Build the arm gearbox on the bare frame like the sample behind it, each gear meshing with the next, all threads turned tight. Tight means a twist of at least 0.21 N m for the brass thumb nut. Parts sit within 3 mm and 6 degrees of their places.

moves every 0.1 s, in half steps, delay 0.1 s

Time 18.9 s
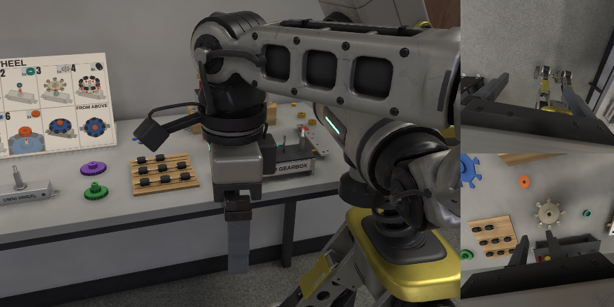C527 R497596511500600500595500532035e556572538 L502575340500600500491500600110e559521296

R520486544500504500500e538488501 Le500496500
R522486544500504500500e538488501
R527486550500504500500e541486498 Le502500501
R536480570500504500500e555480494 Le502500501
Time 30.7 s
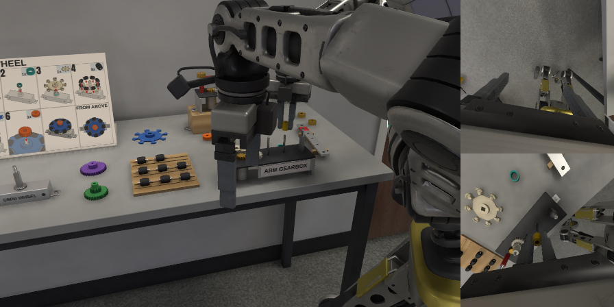C527 R538603482500600500594500467016e595523518 L505575369500600500532500595110e540521305

hold
hold
R502510501
R504520499
R503522499
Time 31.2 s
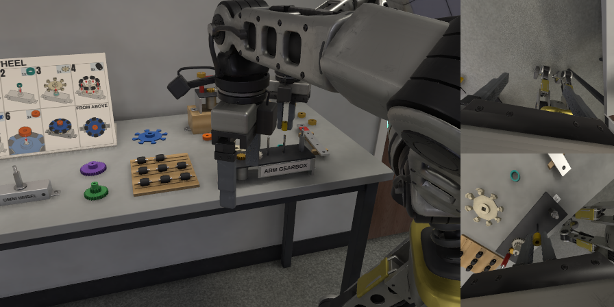C527 R538604482500600500594500467016e595523518 L505575369500600500532500595110e540521305

R500522500
R500532500
R500542500
R500548500
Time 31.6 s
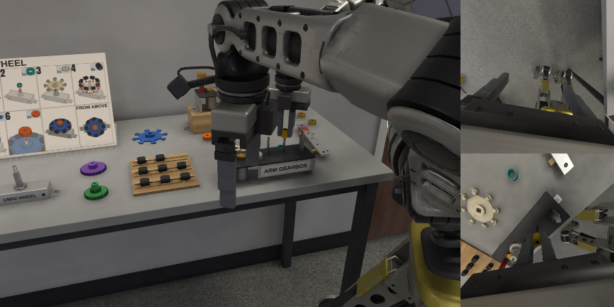C527 R538611482500600500594500467016e591524518 L505575369500600500532500595110e540521305

R500546500e480524510
R500536500e486528514
R500524500e491522512
hold
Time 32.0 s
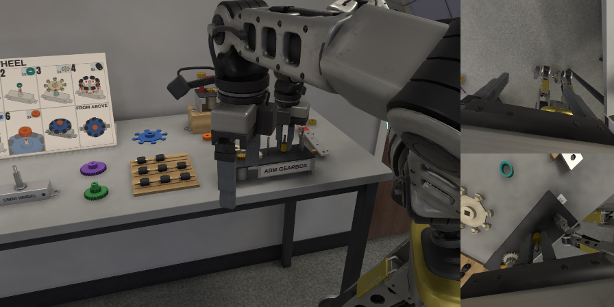C527 R538620482500600500594500467016e588529520 L505575369500600500532500595110e540521305

R500502500
hold
hold
R500500500500500500512
hold
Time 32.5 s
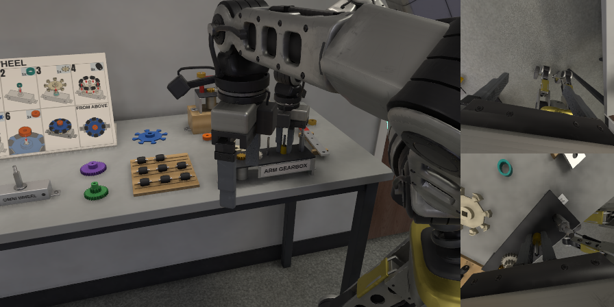C527 R538620482500600500594500467018e588529520 L505575369500600500532500595110e540521305

hold
hold
R500488500
R499464502
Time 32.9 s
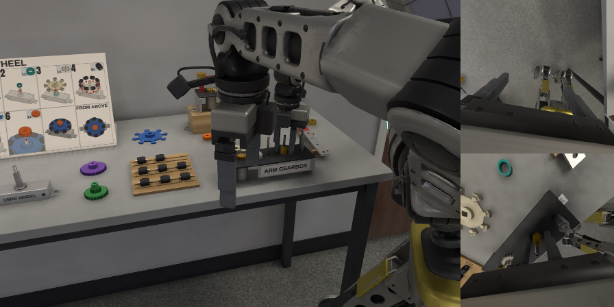C527 R538619482500600500594500467028e588529520 L505575369500600500532500595110e540521305

R503442510500504500500
R508428520500508500500
R514438537500512500500
R523462561500520500500
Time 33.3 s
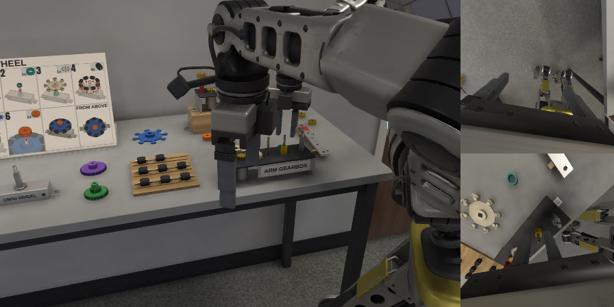C527 R540606487499600500592501462028e599528522 L505575369500600500532500595110e540521305

R528498576501524498533
R526536575501524498500
R524562568501522498500e539558529
R523574561500520500500e531562526
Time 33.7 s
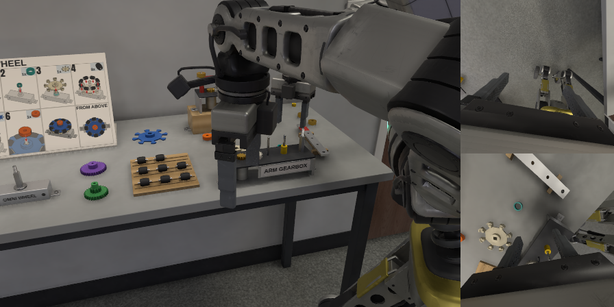C527 R545611502500600500584500446061e611538528 L505575369500600500532500595110e540521305

R518570551500518500500e523550519
R514556537503512499500e513536511
R509536522503508499500e511520506
R503516510
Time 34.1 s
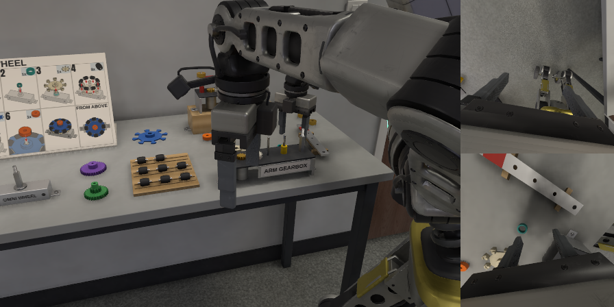C527 R548623511500600500578500438061e614547531 L505575369500600500532500595110e540521305

hold
hold
hold
B504500505
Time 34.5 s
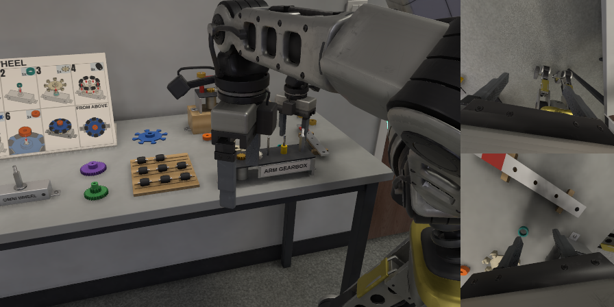C527 R548624511500600500578500438061e614547530 L505575369500600500532500595110e540521305

B514500518
B524501532
B527501536
R498500499 L499502497 B520500527
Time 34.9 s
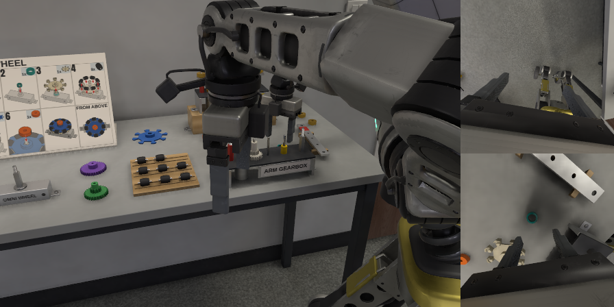C527 R531624509500600500583500444061e596546534 L500575364500600500524500597110e540521303

B510500510
L504498501 B513500496
L501498503 B527500487
B541500484
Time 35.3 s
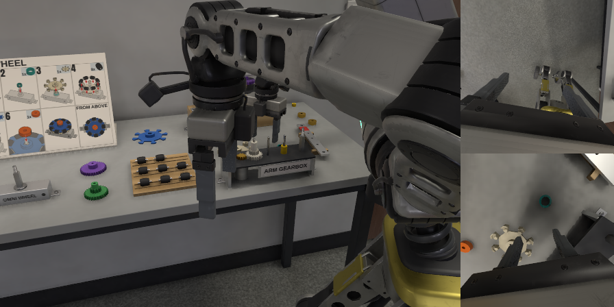C527 R524623511500600500583500444061e588546535 L494575365500600500524500597110e533521305

B544500484
B537499487
R504498499 B521499492
hold
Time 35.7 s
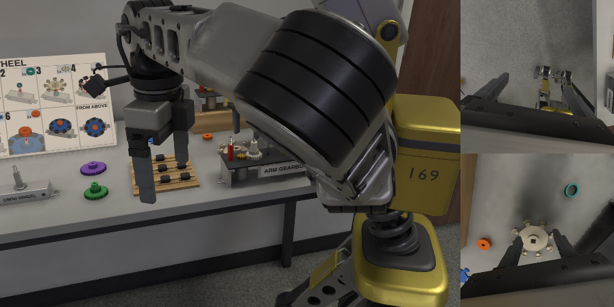C527 R512624517501600500581500441061e578546539 L476575373501600500528500596110e514521311

hold
hold
hold
hold
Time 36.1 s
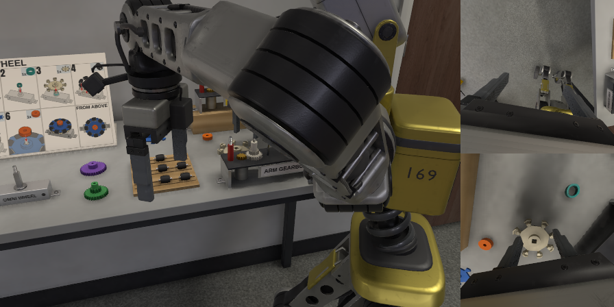C527 R513624517500600500581500441061e579547539 L477575373500600500528500596110e514521311

hold
hold
Re495486496
Re493472491
R500498500e491466488
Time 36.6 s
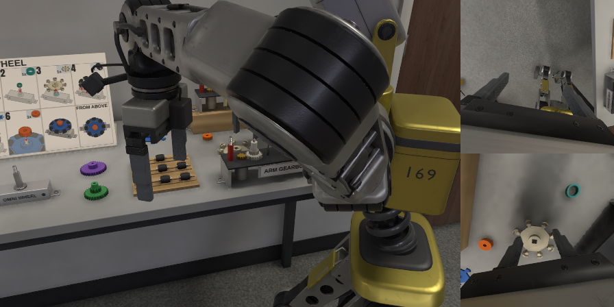C527 R513624517500600500581500441061e578544538 L477575373500600500528500596110e514521311

R505478510500502500500e513480492
R515452524500504500500e540498495
R525436543500510500500e561510496
R533428561500512500500e566514494
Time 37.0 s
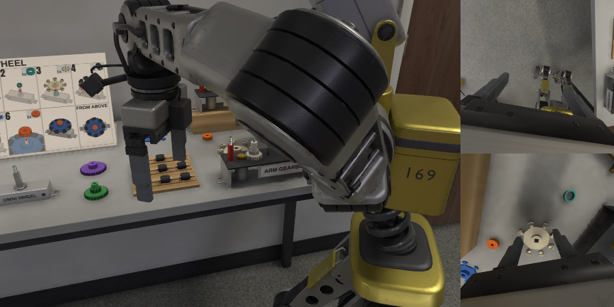C527 R516615522500600500578500438061e585542537 L477575373500600500528500596110e514521311

R540430572500514500500e564502487
R546438578501516498500e557484478
R549442583501518498500e546474474
R549442583501518498500
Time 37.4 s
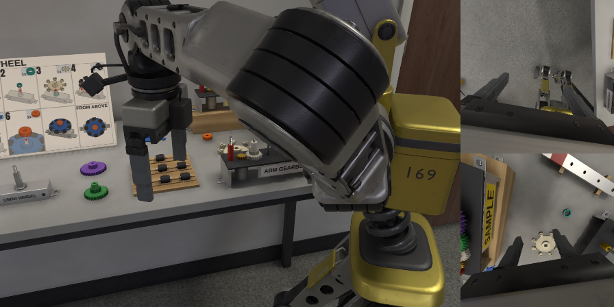C527 R526600539499600500571500429061e598540533 L477575373500600500528500596110e514521311

R548442585501518498500
R548444585501518498500
R550458586501518498500
R551478589500518500500
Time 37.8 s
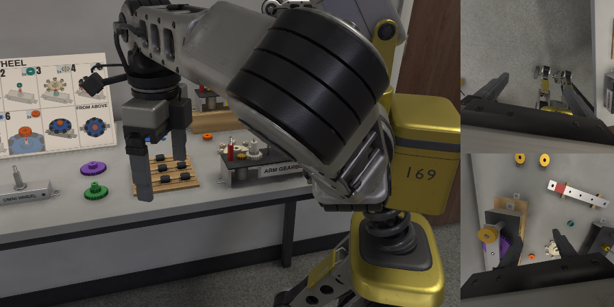C527 R536589557500600499560500420061e602537529 L477575373500600500528500596110e514521311

R550506590502518501500
R549534588503518499500
R547556583501516498500
R544568578501516498500
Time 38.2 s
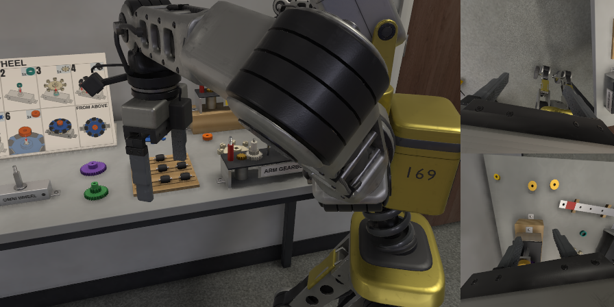C527 R547595576500600499549500413061e603540531 L477575373500600500528500596110e514521311

R541572576503516499500
R541572576503516499500
R543572575502516501500
R543572575502516501500
